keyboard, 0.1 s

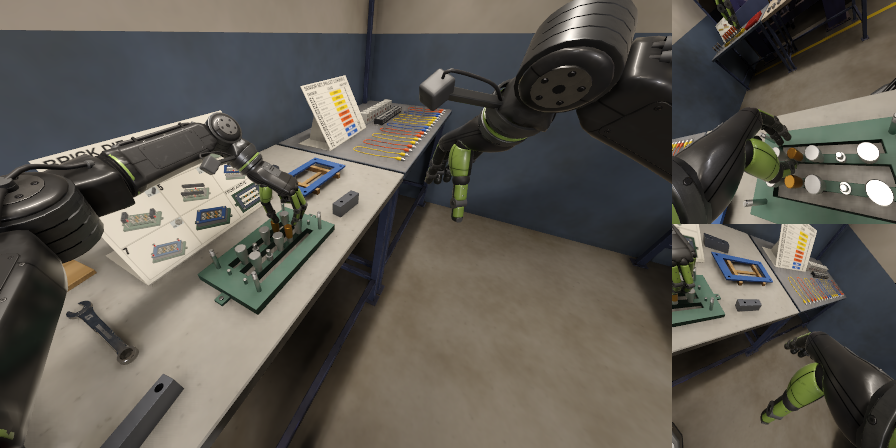R 183 211 348, 0 100 0, 0 0 100, 96, tips 15 -12 123, 21 106 124, 4 106 125, -13 107 122, -28 104 102. L -124 347 458, 3 100 -5, -100 4 6, 29, tips 15 -25 124, 24 -69 126, 6 -69 125, -9 -40 65, -21 -39 59. Base. Camera 441, 0 62 78, 100 0 0

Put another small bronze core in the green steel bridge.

L> a19 r11 s12 q6
